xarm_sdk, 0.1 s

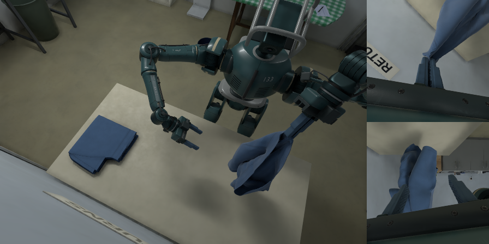R 450 -122 1068, -7 88 -47, -97 -18 -19, 79. L 478 128 1427, 54 -22 -81, -29 85 -43, 3. Base. Camera 822 -65 1915, -44 -16 -88, -41 91 4
right.set_servo_cartesian([450.1, -122.4, 1068.4, -158.4, 59.6, -60.5])
right.set_gripper_position(614)
left.set_servo_cartesian([477.8, 128.3, 1426.6, -152.1, 23.4, -149.3])
left.set_gripper_position(21)
base.move(0.0, 0.0, 0.0)

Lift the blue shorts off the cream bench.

right.set_servo_cartesian([454.9, -120.5, 1063.8, -160.1, 63.6, -66.2])
right.set_gripper_position(591)
left.set_servo_cartesian([474.3, 130.7, 1424.8, -157.3, 26.3, -158.0])
left.set_gripper_position(19)
base.move(-0.2, 0.1, 0.0)
